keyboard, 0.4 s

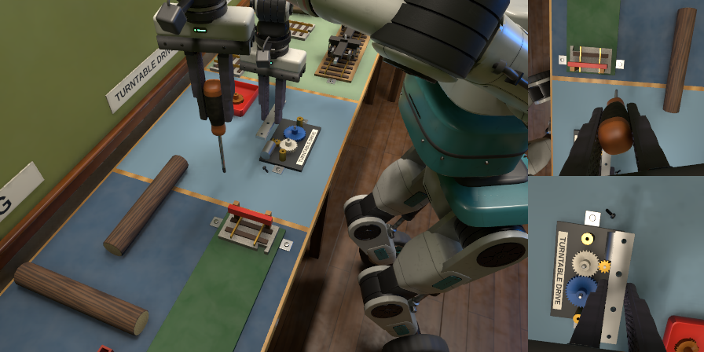R 8 573 722, -2 100 1, -93 -2 37, 21. L -84 401 518, 0 100 0, -99 0 16, 29. Base. Camera 1455, -1 73 68, 100 2 0

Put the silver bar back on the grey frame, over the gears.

R> d40 f20 s9 x21 L> x29
